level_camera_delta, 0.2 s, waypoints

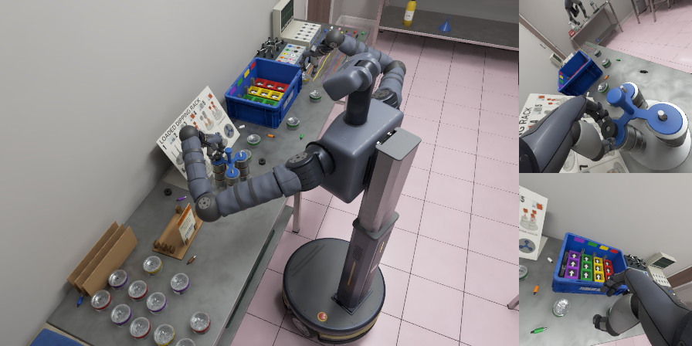R 189 992 1534, -7 100 -6, -63 0 78, 42, tips 15 18 125, 24 75 126, 6 75 125, -10 40 66, -22 39 60. L -223 1123 1128, 1 100 1, -55 1 -84, 24, tips 15 -26 124, 23 -68 126, 5 -64 125, -10 -43 56, -22 -42 51. Base. Camera 1305, -3 74 67, 100 4 0

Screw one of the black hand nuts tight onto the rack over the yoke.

R500500500500500500501t500499500i500501500m500500500r500501499l500500500 L502500498499500500485t499484496i500509498m500506498r500500500l501500501 B500500500
